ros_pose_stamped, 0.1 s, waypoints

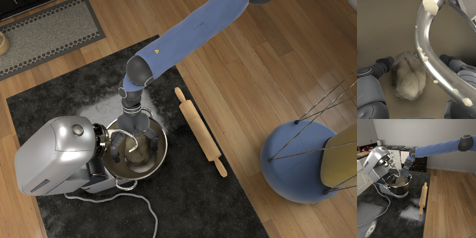R 854 481 118, -15 58 -80, 85 48 19, 112, tips 0 -68 177, 15 66 178, -15 67 178. Camera 583 663 1186, 14 -31 -94, -94 -33 -4
pose: {position: {x: 0.8536, y: 0.4813, z: 0.1175}, orientation: {x: -0.453, y: -0.834, z: -0.230, w: 0.215}}
gripper: {position: 0.1119}
thumb: {thumb_x: 0.0000, thumb_y: -0.0680, thumb_z: 0.1769}
index: {index_x: 0.0152, index_y: 0.0663, index_z: 0.1779}
middle: {middle_x: -0.0152, middle_y: 0.0666, middle_z: 0.1779}

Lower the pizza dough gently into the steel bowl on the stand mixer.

pose: {position: {x: 0.8543, y: 0.4792, z: 0.1101}, orientation: {x: -0.467, y: -0.834, z: -0.233, w: 0.180}}
gripper: {position: 0.1123}
thumb: {thumb_x: 0.0000, thumb_y: -0.0682, thumb_z: 0.1768}
index: {index_x: 0.0152, index_y: 0.0670, index_z: 0.1786}
middle: {middle_x: -0.0152, middle_y: 0.0666, middle_z: 0.1786}
